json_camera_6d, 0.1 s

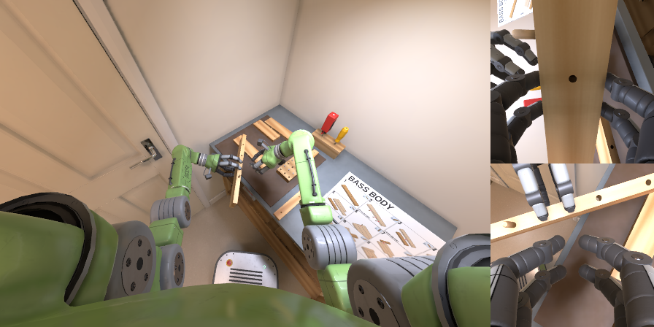R 47 4 738, -54 30 78, 37 -75 54, 13, tips 19 -15 146, 18 15 147, -18 15 147, -18 -15 146. L -39 25 783, 94 25 21, -32 50 81, 56, tips 19 36 146, 18 -36 146, -18 -36 146, -18 36 146. Base. Camera 793, 0 -55 -84
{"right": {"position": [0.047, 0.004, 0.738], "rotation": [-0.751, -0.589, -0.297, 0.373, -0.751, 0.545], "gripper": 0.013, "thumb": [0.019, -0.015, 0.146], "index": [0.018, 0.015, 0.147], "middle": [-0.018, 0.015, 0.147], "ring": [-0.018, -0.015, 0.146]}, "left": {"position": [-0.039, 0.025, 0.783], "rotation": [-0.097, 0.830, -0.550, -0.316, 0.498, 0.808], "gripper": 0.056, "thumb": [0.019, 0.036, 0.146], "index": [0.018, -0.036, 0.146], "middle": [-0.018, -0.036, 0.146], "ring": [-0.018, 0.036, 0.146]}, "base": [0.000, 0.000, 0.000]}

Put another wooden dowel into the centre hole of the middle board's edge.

{"right": {"position": [0.086, 0.003, 0.769], "rotation": [-0.727, -0.664, -0.172, 0.516, -0.695, 0.500], "gripper": 0.013, "thumb": [0.019, -0.015, 0.146], "index": [0.018, 0.015, 0.147], "middle": [-0.018, 0.015, 0.147], "ring": [-0.018, -0.014, 0.146]}, "left": {"position": [-0.039, 0.025, 0.782], "rotation": [-0.098, 0.832, -0.547, -0.315, 0.495, 0.810], "gripper": 0.041, "thumb": [0.019, 0.004, 0.135], "index": [0.018, 0.010, 0.127], "middle": [-0.018, 0.009, 0.129], "ring": [-0.018, -0.010, 0.126]}, "base": [0.000, 0.000, 0.000]}
